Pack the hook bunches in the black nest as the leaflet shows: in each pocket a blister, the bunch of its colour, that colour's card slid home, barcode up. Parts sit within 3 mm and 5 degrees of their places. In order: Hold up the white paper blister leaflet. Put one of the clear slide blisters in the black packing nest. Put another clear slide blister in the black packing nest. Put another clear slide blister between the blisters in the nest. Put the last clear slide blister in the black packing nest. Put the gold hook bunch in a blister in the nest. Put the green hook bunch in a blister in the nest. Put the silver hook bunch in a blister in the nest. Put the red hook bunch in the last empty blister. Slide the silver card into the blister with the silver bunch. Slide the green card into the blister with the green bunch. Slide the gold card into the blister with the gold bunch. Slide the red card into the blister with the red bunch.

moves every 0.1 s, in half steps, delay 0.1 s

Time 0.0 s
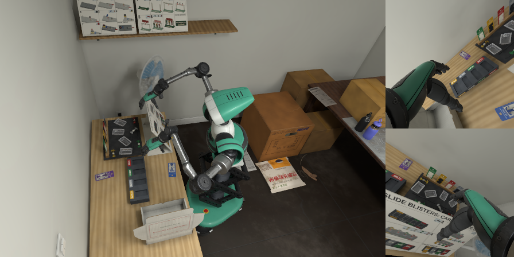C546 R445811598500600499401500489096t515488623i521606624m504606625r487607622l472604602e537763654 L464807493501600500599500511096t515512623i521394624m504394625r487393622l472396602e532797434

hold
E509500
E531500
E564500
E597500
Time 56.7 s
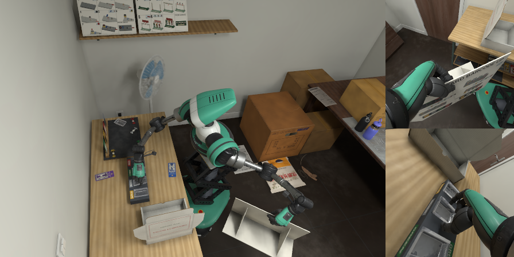C546 R439874486484599495525499403035t516514624i516584626m506543570r490540563l479540556e459846590 L632834412472583548553472580000t515461624i522448626m504448625r488451622l472453609e641825478

R500504502
R502506500 Ll501501499
R502506500
Rt500501500i500499500
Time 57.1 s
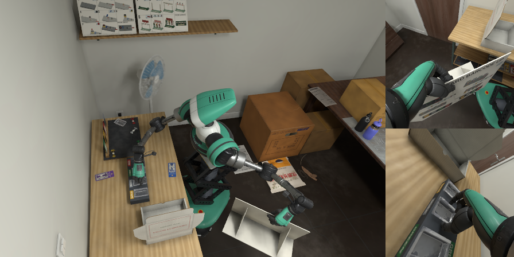C546 R439875486484599495525499403034t516514624i516584626m506543570r490540563l479540556e459846590 L632834412472583548553472580000t515461624i522448626m504448625r488451622l473453608e641825478

Rt500499500i500501500
Rt500498500i500502500
Rt500497500i500502500
Rt500497500i500503500
Rt500494500i500504500m500500501r500500501l500500501
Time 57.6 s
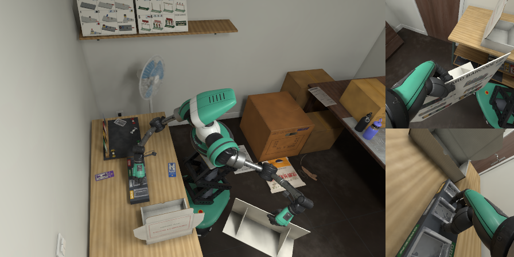C546 R440875486484599495525499403037t515512624i516585626m506543570r490540563l479540556e459846590 L632834412472583548553472580000t515461624i522448626m504448625r488451622l473453608e641825478

Rt500494500i500502500m500500503r500500502l500500502
hold
Rr500500502
Rm500500501l500499501
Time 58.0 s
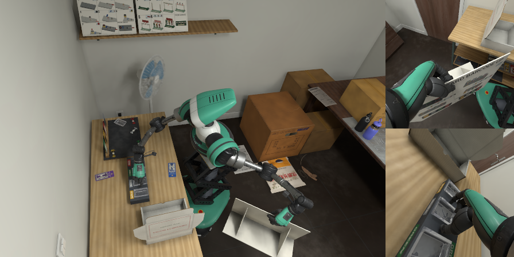C546 R440875486484599495525499403045t515506624i516588626m506543573r490540565l479540558e459846590 L632834412472583548553472580000t515461624i522448626m504448625r488451622l473453608e641825478

Rm500500501
hold
Rl500500501
hold
R500494502
R498474506
R493456516500502500500
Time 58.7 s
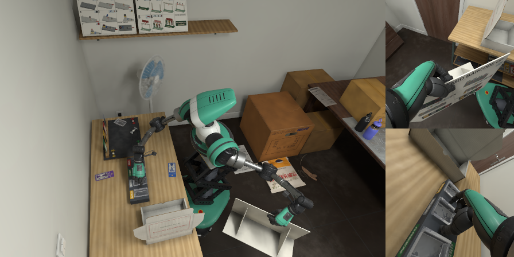C546 R440874486484599495525499403045t516505624i516588626m506543574r490540566l478539560e459846590 L632834412472583548553472580000t515461624i522448626m504448625r488451622l473453608e641825478

R480456545500506500500
R467468581500510500500
R458482606500512500500
R451492618500514500500t499499500i499502499
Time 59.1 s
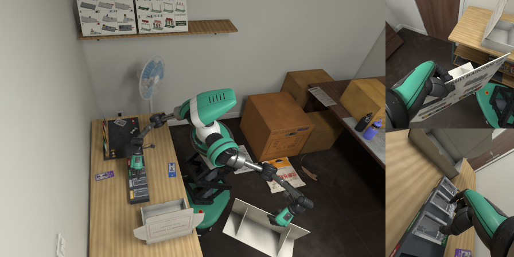C546 R434866499483598496519499402045t516505624i516588626m506543574r490540566l478539560e458843598 L632834412472583548553472580000t515461624i522448626m504448625r488451622l473453608e641825478

R449498622502516498500
R451500622502516498500i500501500
R451500622502516500500t500499500
R449500622502518500500e532458591
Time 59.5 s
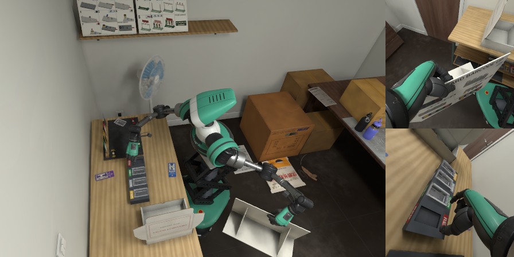C546 R423865525483598498508499400047t515504624i515590625m506543574r490540566l478539560e462840620 L632834412472583548553472580000t515461624i522448626m504448625r488451622l473453608e641825478

R449500622500518500500
R449500622500518500500
R451500622502518498500
R451500622502518498500
